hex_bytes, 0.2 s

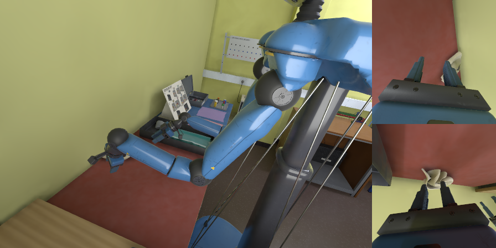R -108 610 963, -74 66 -12, 26 12 -96, 33. L -256 577 658, -28 88 37, -53 -47 71, 49. Base. Camera 704, 6 45 89, 99 -14 0

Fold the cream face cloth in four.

841744912871720993A708008008008008008007A8800800800
